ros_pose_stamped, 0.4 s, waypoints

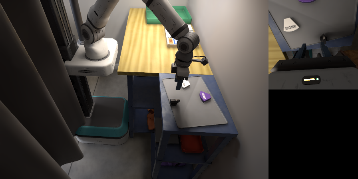R 539 -316 959, 0 0 -100, -1 -100 0, 48. Base. Camera 365 -912 1517, -5 70 -72, 100 6 0
pose: {position: {x: 0.5389, y: -0.3163, z: 0.9590}, orientation: {x: -1.000, y: 0.004, z: -0.002, w: 0.001}}
gripper: {position: 0.0480}
base: {forward: 0.0000, left: 0.0000, turn_left: 0.000}

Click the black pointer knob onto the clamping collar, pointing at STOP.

pose: {position: {x: 0.5317, y: -0.3659, z: 0.9139}, orientation: {x: -0.999, y: -0.047, z: -0.001, w: -0.003}}
